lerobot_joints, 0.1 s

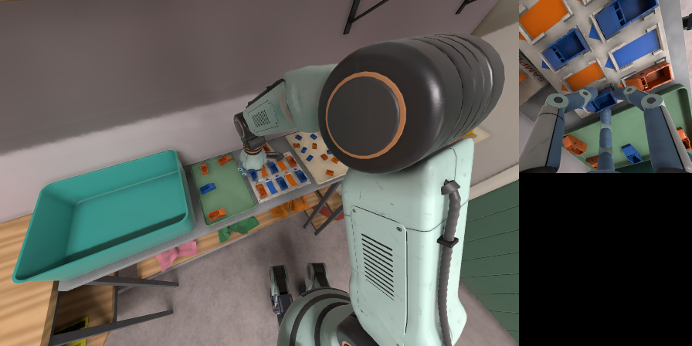R joints -25 22 102 -8 46 -111, 424 203 31, 0 -1 -100, -78 63 -1, 30, tips 0 -22 147, 19 11 147, -20 12 147. Torso joints 174. Camera 50 206 592, 56 -3 -83, -6 -100 0
{"j1.pos": -25.3, "j2.pos": 22.2, "j3.pos": 102.1, "j4.pos": -7.6, "j5.pos": 46.1, "j6.pos": -111.0, "grip.pos": 21, "thumb_x.pos": 0.0, "thumb_y.pos": -22.3, "thumb_z.pos": 147.2, "index_x.pos": 19.2, "index_y.pos": 11.4, "index_z.pos": 146.8, "middle_x.pos": -20.3, "middle_y.pos": 12.2, "middle_z.pos": 146.8, "t1.pos": 174.2}

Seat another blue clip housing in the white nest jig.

{"j1.pos": -25.4, "j2.pos": 21.3, "j3.pos": 101.7, "j4.pos": -7.5, "j5.pos": 47.4, "j6.pos": -111.2, "grip.pos": 24, "thumb_x.pos": 0.0, "thumb_y.pos": -24.5, "thumb_z.pos": 147.2, "index_x.pos": 21.8, "index_y.pos": 12.6, "index_z.pos": 146.8, "middle_x.pos": -22.7, "middle_y.pos": 13.2, "middle_z.pos": 146.8, "t1.pos": 174.3}
